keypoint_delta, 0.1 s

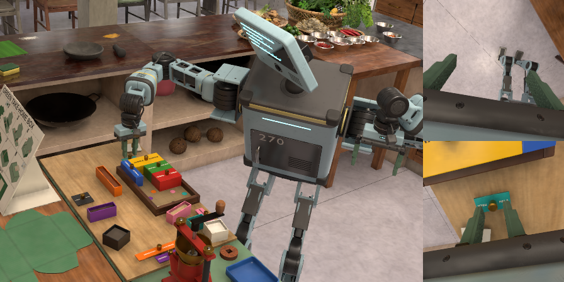R -215 1026 1724, -1 100 2, -81 0 -58, 30. L 560 772 1336, -1 100 -1, -94 0 33, 110. Base. Camera 1875, 5 48 88, 100 -9 0

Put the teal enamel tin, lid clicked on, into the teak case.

R501513500499499500499499501 B500500500
